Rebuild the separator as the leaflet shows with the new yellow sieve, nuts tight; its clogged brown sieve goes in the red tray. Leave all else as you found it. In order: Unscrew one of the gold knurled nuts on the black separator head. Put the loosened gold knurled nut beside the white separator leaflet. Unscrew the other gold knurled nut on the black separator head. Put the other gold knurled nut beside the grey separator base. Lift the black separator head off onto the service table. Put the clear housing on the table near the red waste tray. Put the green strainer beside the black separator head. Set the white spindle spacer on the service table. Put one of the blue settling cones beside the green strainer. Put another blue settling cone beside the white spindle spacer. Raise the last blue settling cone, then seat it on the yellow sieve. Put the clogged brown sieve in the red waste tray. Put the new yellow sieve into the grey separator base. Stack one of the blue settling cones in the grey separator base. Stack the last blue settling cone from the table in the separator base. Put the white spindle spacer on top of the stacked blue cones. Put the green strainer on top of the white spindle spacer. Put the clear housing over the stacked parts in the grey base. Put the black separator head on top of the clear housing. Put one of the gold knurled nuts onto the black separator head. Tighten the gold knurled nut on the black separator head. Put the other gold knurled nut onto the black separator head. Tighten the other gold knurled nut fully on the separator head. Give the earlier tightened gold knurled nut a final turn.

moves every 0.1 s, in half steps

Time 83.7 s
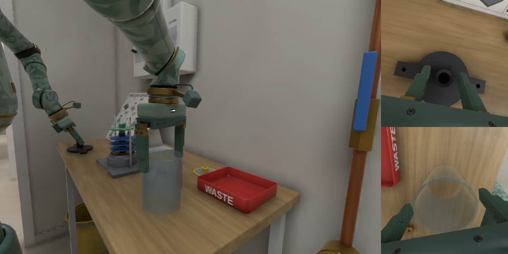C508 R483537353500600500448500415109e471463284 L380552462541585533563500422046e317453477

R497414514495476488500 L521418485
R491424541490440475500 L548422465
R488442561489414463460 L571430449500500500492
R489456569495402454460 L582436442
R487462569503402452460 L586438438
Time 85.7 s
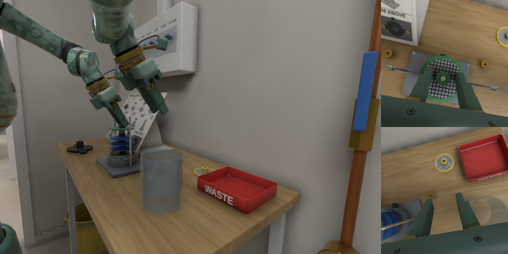C508 R479510378542585533562500422037e473462289 L442524416541585533562500422038e379459456

hold
hold
hold
hold
L498500500500500500462
hold
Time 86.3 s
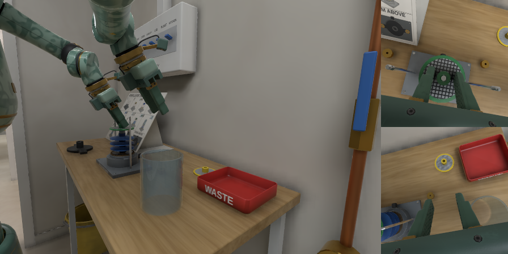C508 R479510378542585533562500422037e473462289 L442524416541585533562500422021e379460456

hold
hold
L500496500
L500486500
R498498500 L498470502
R492498507 L498442502
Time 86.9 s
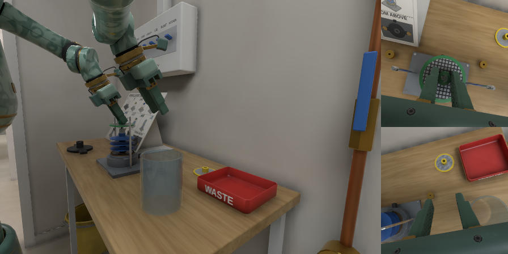C508 R479510378542585533562500422037e473462289 L442521416541585533562500422021e379458457

R483498515 L494418504
R470500530 L471414522
R457500543 L445424542
R442498560 L420460562
R432498569 L409500570
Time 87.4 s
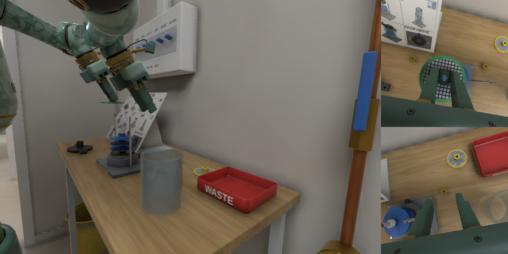C508 R468510389541585533562500422037e473467302 L429503426542585533562499422021e371446468

R427500573 L409536570
R427500575e469536602 L414560564
R425498575 L431582551
R427502571 L448600536
R434518567 L467612522
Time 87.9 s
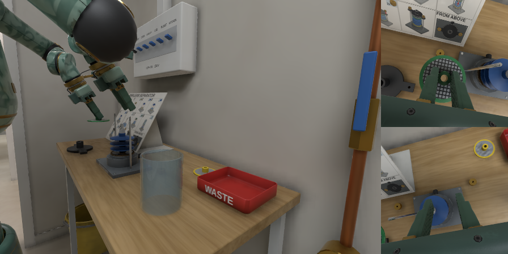C508 R448511409542585533562500422037e465475328 L411524440541585533562500422021e346454476

R444536558500500500500 L483618511e485548483
R464558534 L492618505e502548476
R487572511 L498612500e510548473
R498564498 L500590498e512542475
R500546498 L500566496e511532479
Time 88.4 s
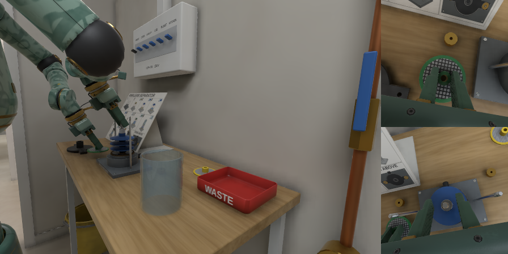C508 R442526416542585533562500422037e457480337 L409552442541585533562501422021e345467470

R502530498 L500542498e507520485
R500520498 L500526500e505512492
R500510498
L500502498
L500498500500498500500
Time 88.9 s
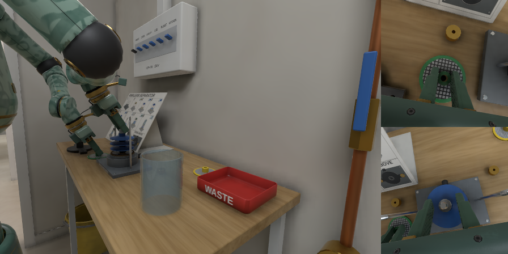C508 R442530416542585533562500422037e456481336 L409557442541585533562500422021e346470468

hold
L500500498
R500500500500500500462 L500500498500500500517
hold
hold
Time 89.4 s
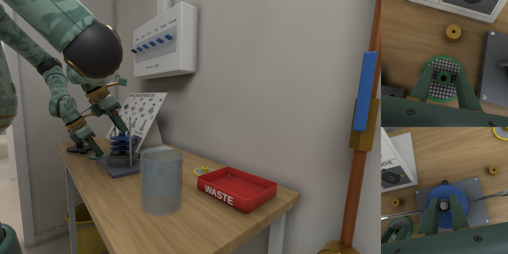C508 R442530416542585533562500422018e456481336 L409557441541585533563500422038e346470468

hold
R500496498
R500486498
R500470500 L500496500
R500440500 L500484500
R499418492 L500468498
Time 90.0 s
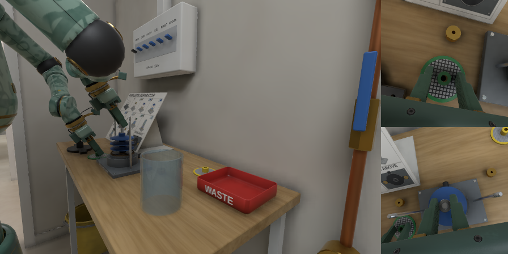C508 R442523416542585533562500422018e457480336 L409556441541585533563500422038e346470468

R499424462 L503440492
R503450430 L511416481
R518500413 L526402462
R534550412 L536400443
R547582427 L542400435e565482488
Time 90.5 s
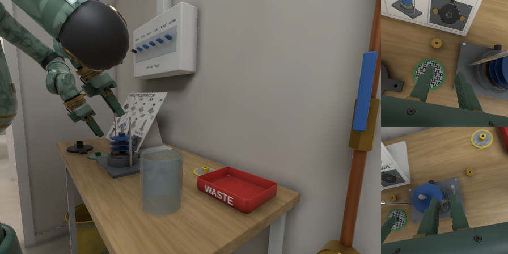C508 R444514401542585533562500422018e463479321 L413537436541585533563500422038e350464470

R554594442 L546400435
R559598452 L554404438
R559600456 L566414441
R556598462 L589440454
R546598467 L602474467500502500500
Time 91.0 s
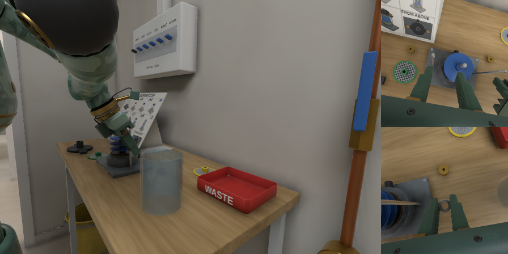C508 R461543386542585533562500422018e465478304 L431512419541585533563500422038e372458463

R531582478 L577532483
R513564489 L542580493
R500542496 L514590499500500498500
R498524500 L502572500
R500512500 L498548500
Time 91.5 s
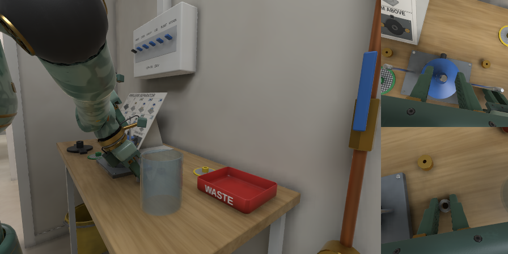C508 R465558383542585533562500422018e463480303 L442527416541585533563500422038e377465454

L498530500
L498514500
hold
hold
hold
hold
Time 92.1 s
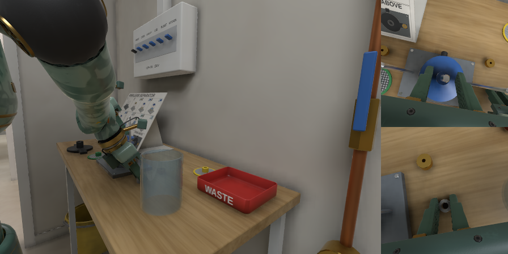C508 R465559383542585533562500422018e463480303 L442531416541585533562500422038e376467453

R500500500500500500519 L500500500500500500462
hold
hold
hold
R498498500 L498496500
R498490500 L498486500
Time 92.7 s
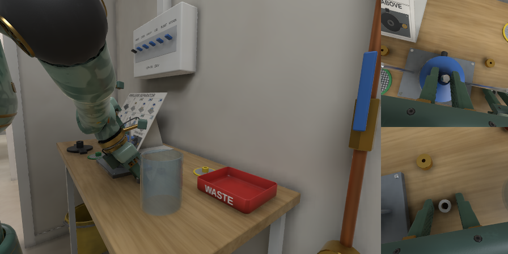C508 R465559383542585533562500422037e463481303 L442531416541585533562500422021e376467454

R498480498 L498470500
R500462500 L498442500
R496444502 L498416502
R485426509 L494396506
R473418514 L485390519
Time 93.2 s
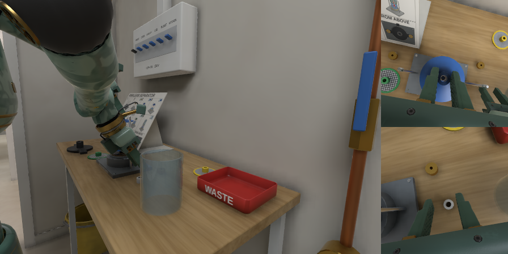C508 R463547383541585533562500422037e465477301 L442513417542585533562500422021e377459458

R463414521 L465416550
R456416527 L447452580
R452416529 L436480599
R452416531e502500552 L431496603
R454420537e498502564 L431508603
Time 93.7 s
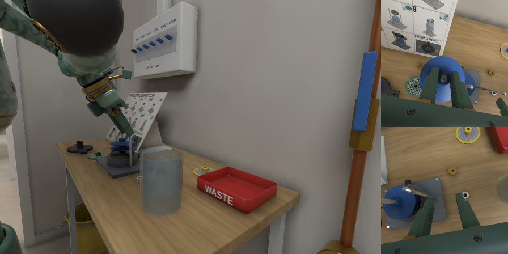C508 R452524390541585533563500422037e466477309 L428501437542585533562500422021e357450474

R457424547 L433520601
R460440565 L436538595
R467458578 L442558586
R476486586 L453582569
R483514581 L463598553500500498500
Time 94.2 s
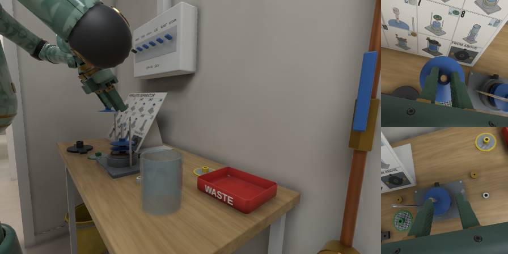C508 R443511408542585533562500422037e461477332 L412514462541585533562500422021e329451479

R492552555 L478610534
R496580524 L487618517
R500586504 L494618504
R500576498 L498612498e525548478
R500558498 L500590496
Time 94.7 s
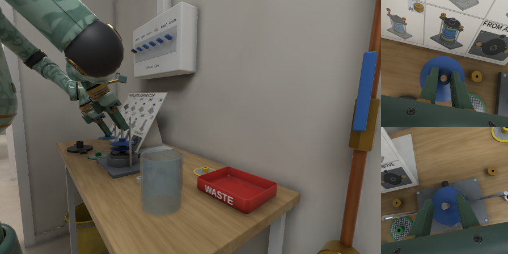C508 R442529416542585532562499422037e456481336 L409545467541585533562500422021e328463474

R500540498 L500566496
R498528498 L502542496
R500520498500500502500 L502526496
R500508498 L500512498
R500502498
